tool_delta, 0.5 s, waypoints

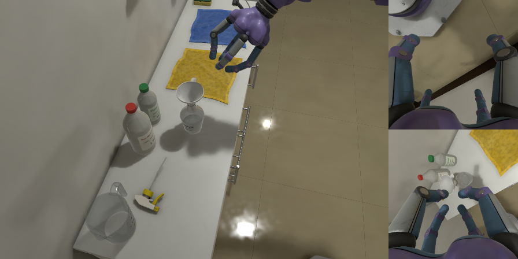R 62 611 658, -60 78 -20, 77 50 -40, 40, tips 0 -29 179, 30 0 178, 0 30 179, -30 0 179. L 505 1407 -320, -14 99 -7, 96 12 -24, 195, tips 0 109 179, 109 0 179, 0 -109 179, -109 0 179. Camera 1708, -3 83 55, 100 4 0

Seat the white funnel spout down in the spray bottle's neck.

done
